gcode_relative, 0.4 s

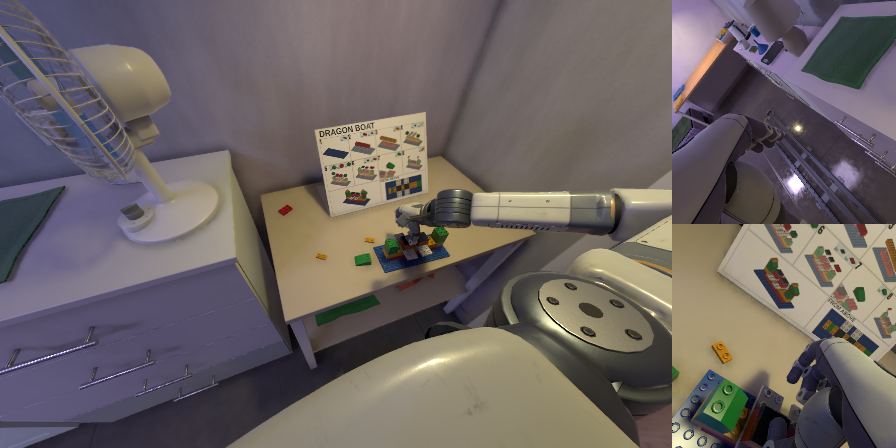R 398 -430 75, 0 0 -100, 97 -24 0, 24, tips 17 19 106, 16 74 108, 6 44 74, -10 41 64, -22 40 59. L 324 242 522, -5 4 -100, -45 -89 -2, 96, tips 15 12 123, 21 -106 124, 4 -106 125, -13 -107 122, -28 -104 102. Base. Head -29 48. Camera 120 -39 601, 58 -33 -75, -49 -87 0

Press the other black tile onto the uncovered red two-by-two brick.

T1 G91 G1 X-4.2 Y0.4 Z-17.9 A0.0 B0.0 C0.0 S24.0
T1 M100 (thumb) -0.3 1.2 -0.1
T1 M100 (ring) 0.0 -1.0 0.7
